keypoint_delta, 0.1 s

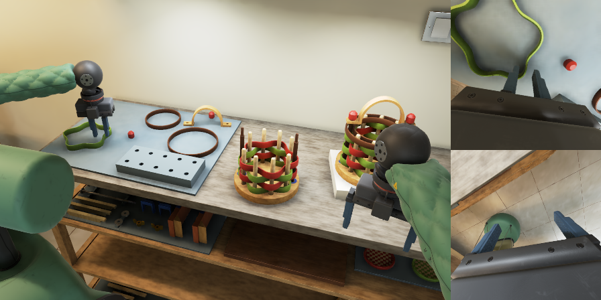R 301 580 540, 0 100 0, 85 0 -53, 110. L -429 667 1085, 0 100 0, 100 0 5, 28. Camera 718, -1 57 82, 100 1 0

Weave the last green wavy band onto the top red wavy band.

R500500500500500501500500501 L500515499
